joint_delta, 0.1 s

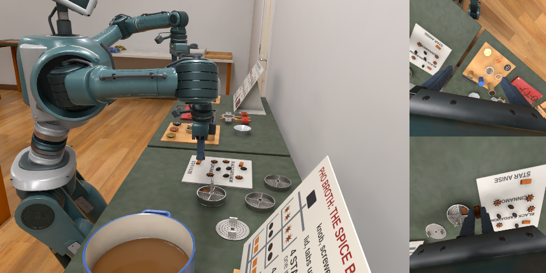R joints 101 40 -111 114 -89 74 -83, 404 -146 114, 1 0 -100, 41 91 0, 14. L joints 122 52 -103 105 112 -98 52, 424 240 310, 0 0 -100, 0 100 0, 110. Torso joints 390. Base. Camera 100 -1020 531, 32 88 -36, 95 -32 4

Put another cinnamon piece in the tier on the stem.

R512599488551490513513496 B500500500
